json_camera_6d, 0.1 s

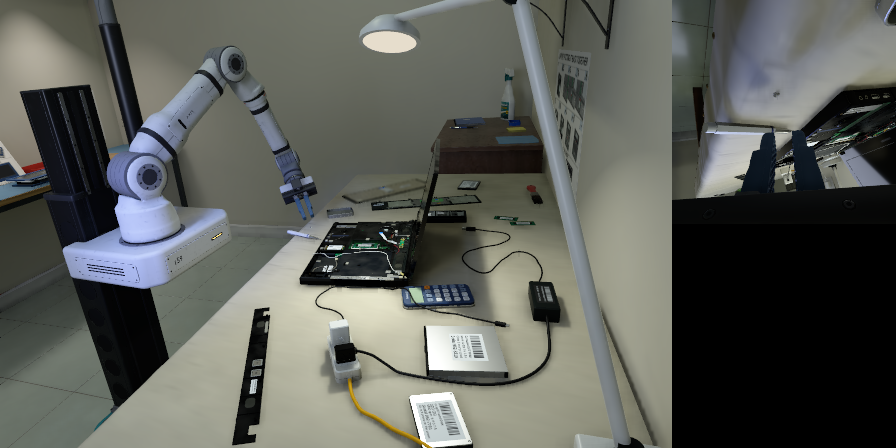R -90 -30 1405, 33 83 -45, 94 -34 6, 14. Base. Camera 505, -9 -93 -35
{"arm": {"position": [-0.090, -0.030, 1.405], "rotation": [0.106, 0.442, 0.891, 0.938, -0.342, 0.058], "gripper": 0.014}, "base": [0.000, 0.000, 0.000]}

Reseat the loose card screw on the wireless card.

{"arm": {"position": [-0.091, -0.031, 1.406], "rotation": [0.035, 0.596, 0.803, 0.857, -0.431, 0.282], "gripper": 0.014}, "base": [0.000, 0.000, 0.000]}
